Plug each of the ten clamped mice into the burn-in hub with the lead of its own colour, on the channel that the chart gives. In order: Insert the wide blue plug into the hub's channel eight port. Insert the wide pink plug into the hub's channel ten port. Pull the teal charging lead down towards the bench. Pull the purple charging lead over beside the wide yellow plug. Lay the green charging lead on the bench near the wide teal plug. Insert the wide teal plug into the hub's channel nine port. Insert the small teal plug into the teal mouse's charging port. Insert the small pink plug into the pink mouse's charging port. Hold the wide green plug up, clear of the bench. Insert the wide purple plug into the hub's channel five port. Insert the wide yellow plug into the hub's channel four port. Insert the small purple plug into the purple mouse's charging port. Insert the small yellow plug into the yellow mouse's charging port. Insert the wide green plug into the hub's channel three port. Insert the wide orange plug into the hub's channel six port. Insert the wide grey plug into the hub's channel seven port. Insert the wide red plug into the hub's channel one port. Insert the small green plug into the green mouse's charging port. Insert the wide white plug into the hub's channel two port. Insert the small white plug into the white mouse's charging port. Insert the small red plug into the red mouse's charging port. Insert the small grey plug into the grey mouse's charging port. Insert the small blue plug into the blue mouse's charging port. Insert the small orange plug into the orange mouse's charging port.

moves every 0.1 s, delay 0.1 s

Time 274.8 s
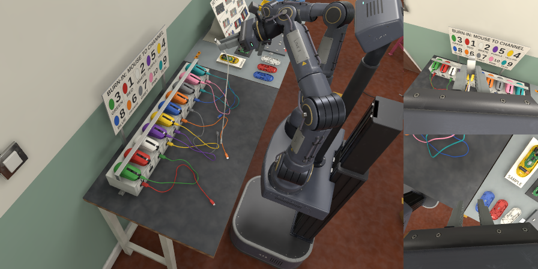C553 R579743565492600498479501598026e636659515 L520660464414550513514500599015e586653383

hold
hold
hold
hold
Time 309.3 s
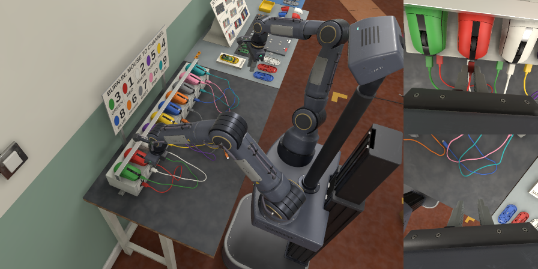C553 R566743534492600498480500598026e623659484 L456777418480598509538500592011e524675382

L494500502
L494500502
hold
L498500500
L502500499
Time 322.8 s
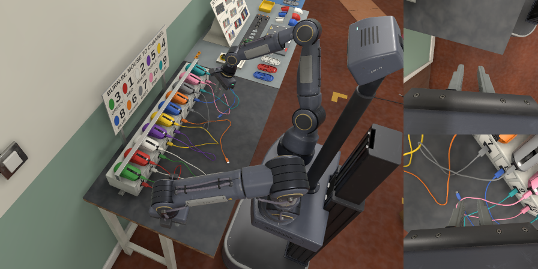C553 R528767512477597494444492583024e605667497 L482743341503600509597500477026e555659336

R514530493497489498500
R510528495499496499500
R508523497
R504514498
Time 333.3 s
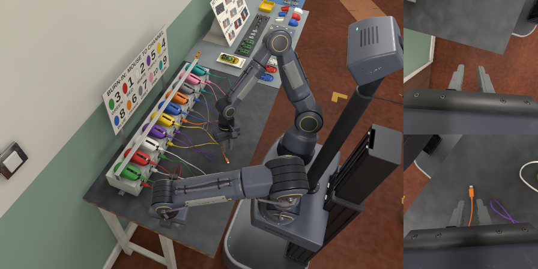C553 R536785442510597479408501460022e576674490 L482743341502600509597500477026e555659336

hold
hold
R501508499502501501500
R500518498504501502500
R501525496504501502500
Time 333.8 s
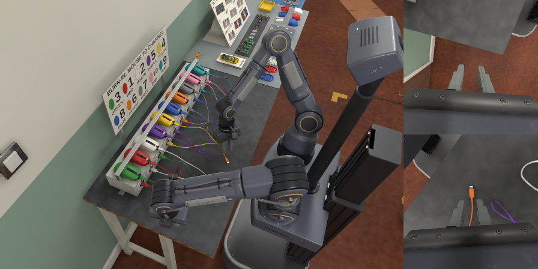C553 R536786442509598480408500461022e575675489 L482743341502600509597500477026e555659336

R501526496504501502500
R502523497
R502518497
R502510499
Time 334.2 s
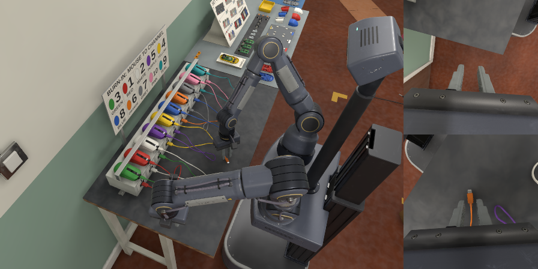C553 R536796440507599485407500462022e567678484 L482743341502600509597500477026e555659336

hold
R501500500
R501499500500501500478
hold
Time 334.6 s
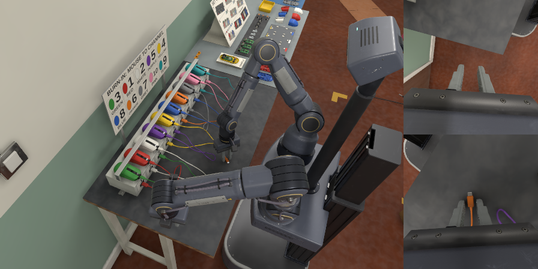C553 R536799440506599485407500462022e565679484 L482743341502600509597500477026e555659336

hold
hold
hold
hold
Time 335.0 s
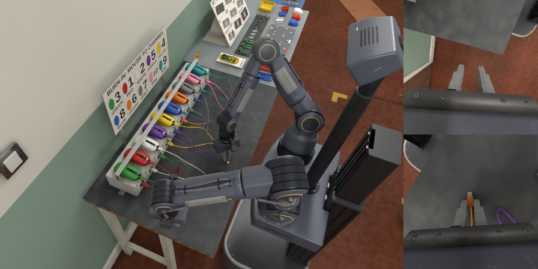C553 R536799440506599485407500463011e565679484 L482743341502600509597500477026e555659336

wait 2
R500489502
R499476505
R498460509
R497449512
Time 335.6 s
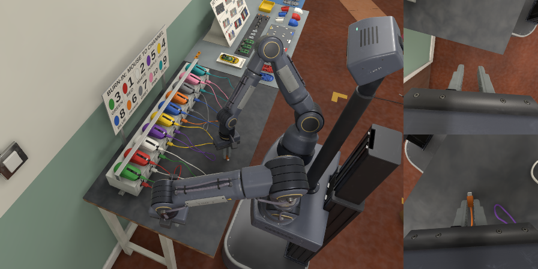C553 R536793441506599485407500463011e568677485 L482743341503600509597500477026e555659336

R496443516500502500500
R495444519500506500500
R493458526499518500500
R491473532499531499500
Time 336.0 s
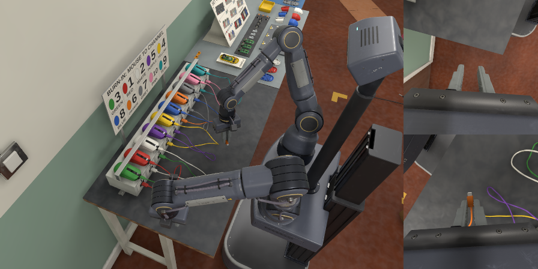C553 R533771447505599484405499469011e585669488 L482743341503600509597500477026e555659336

R490487535498538499500
R490495534499540500500
R490499533499539501500
R491500533499539501500
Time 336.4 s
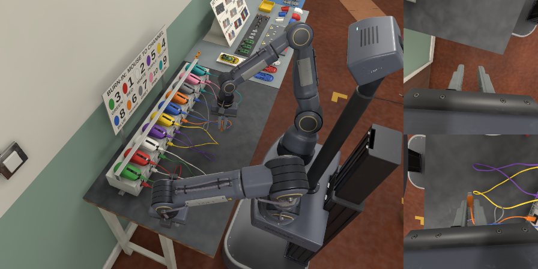C553 R529766461496598482402500521011e594665489 L482743341503600509597500477026e555659336

R490500534499540501500
R490500534499540500500
R489499533499539501500
R488499533500540501500
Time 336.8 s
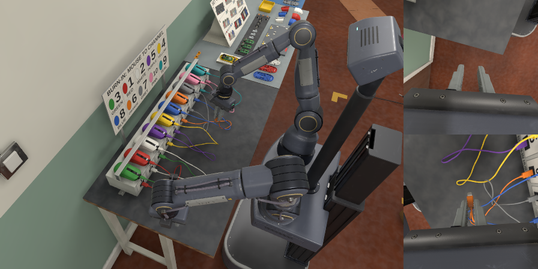C553 R524766475486598485429501570011e597664489 L482743341502600509597500477026e555659336

R486499533500540501500
R483500533500539501500
R478500534499540501500
R474500534500539501500
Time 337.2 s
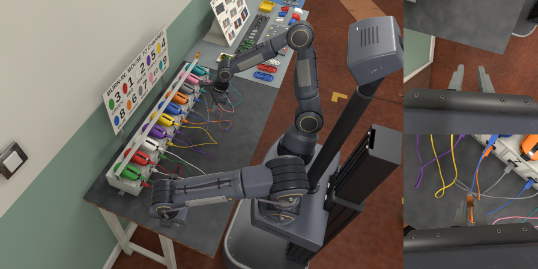C553 R517766488479598495477500597011e595664487 L482743341502600509597500477026e555659336

R470501535500538502500
R469505533501535502500
R471514527501528501500
R476521519500517501500
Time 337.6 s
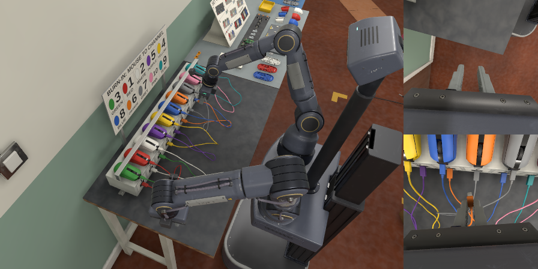C553 R505768502478597506529501596011e584667485 L482743341502600509597500477026e555659336

R484522511500507501500
R490519507
R495511502
hold
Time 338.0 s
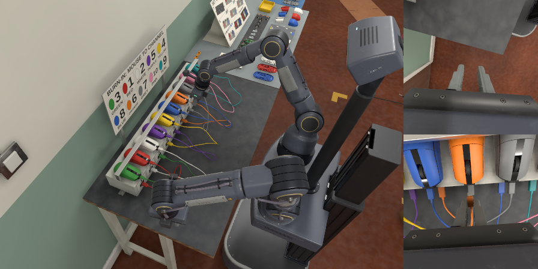C553 R498776506478597508538501592011e574674486 L482743341502600509597500477026e555659336

hold
hold
hold
R499499502500501499500
R497499503499502499500
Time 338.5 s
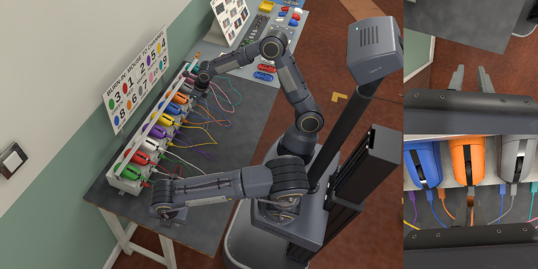C553 R498777506478597508538501592011e573674486 L482743341502600509597500477026e555659336

R496499503499502499500
R496499503
R496499503
R496500502
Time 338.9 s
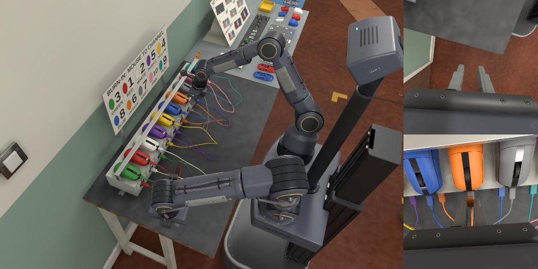C553 R496777507480598508540501592011e571676486 L482743341502600509597500477026e555659336

R496499503
R495499503
R494499504
R493499504
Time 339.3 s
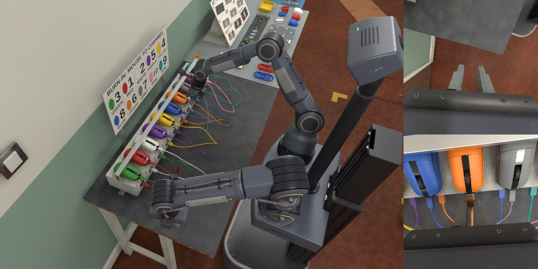C553 R495777508481598507540501592011e570677487 L482743341502600509597500477026e555659336

R492499504
R492500504
hold
R496500503
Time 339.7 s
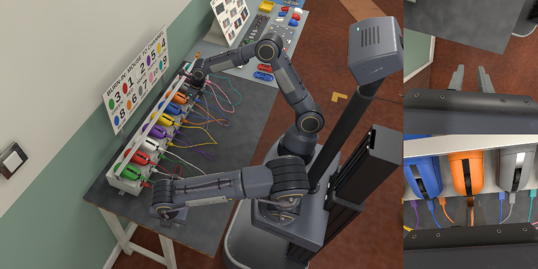C553 R494777508482598507540501592011e569678487 L482743341502600509597500477026e555659336

R499500501
R503500499
hold
R503499499
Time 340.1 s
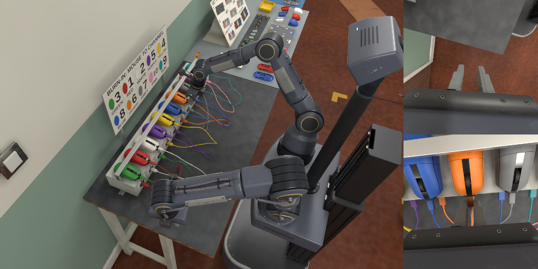C553 R494777508480598508540501592011e570677487 L482743341503600509597499477026e555659336

R503499499
hold
R503499499500500500511
hold
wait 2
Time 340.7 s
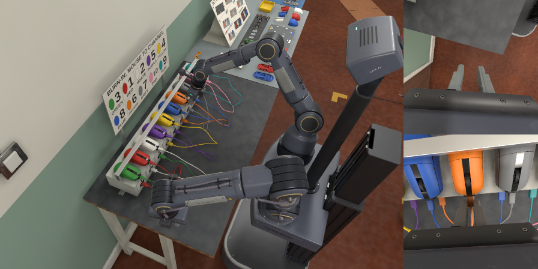C553 R494777508479597508540501592012e570677486 L482743341502600509597500477026e555659336

hold
hold
R502498500
R508490497
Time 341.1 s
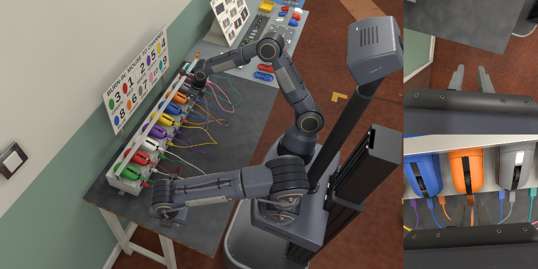C553 R494777508479598508540501592022e570676486 L482743341502600509597500477026e555659336

R516480494
R528469490
R539464487500500500538
R548463485500499501500
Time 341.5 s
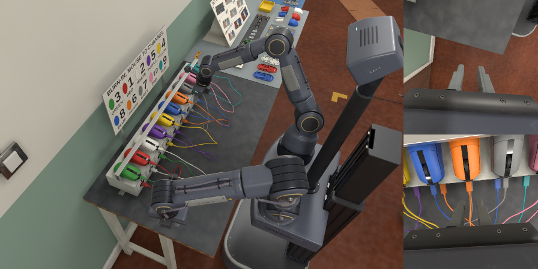C553 R502768505479597508540501592022e577671485 L482743341503600509597499477026e555659336

R553466485
R557468485501500501500
R557469485501500501500
R558469485501500501500
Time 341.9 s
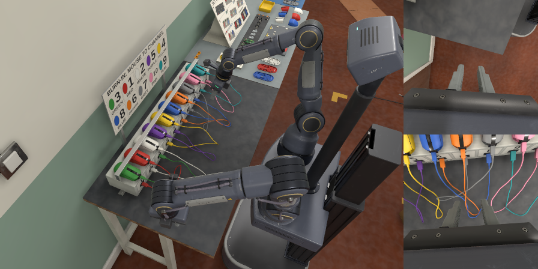C553 R524754499477597509540501592046e601660481 L482743341503600509597499477026e555659336

R557470485
R556471485500500501500
R551473487
R539479490501500500500
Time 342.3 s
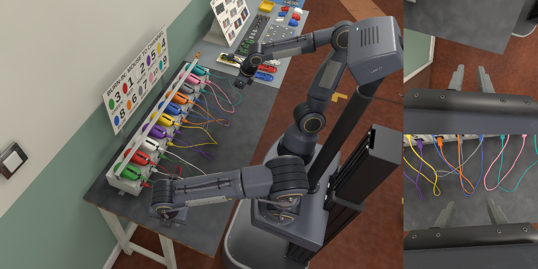C553 R546742494475596510539501592060e631658478 L482743341503600509597499477026e555659336

R528485493
R515493496
hold
hold
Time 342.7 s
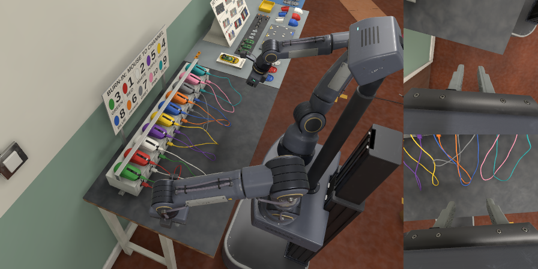C553 R556737491475596511540500592060e646662477 L482743341502600509597500477026e555659336

hold
hold
hold
hold
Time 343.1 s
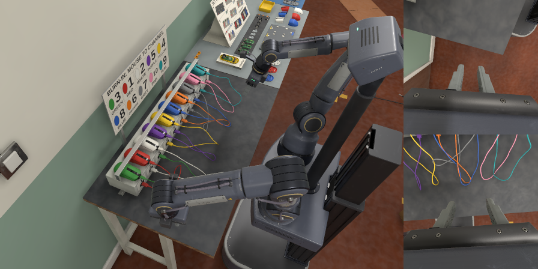C553 R556737491475596511540500592060e646662477 L482743341502600509597500477026e555659336

hold
hold
hold
hold
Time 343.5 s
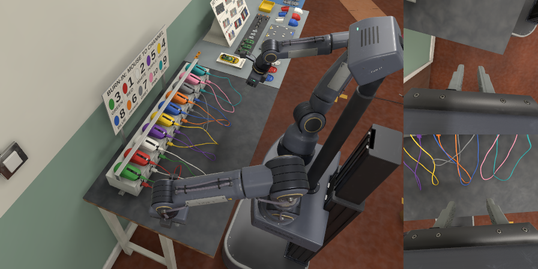C553 R556737492475596511540500592060e646662477 L482743341502600509597500477026e555659336

hold
hold
hold
hold
hold
R501499500
done
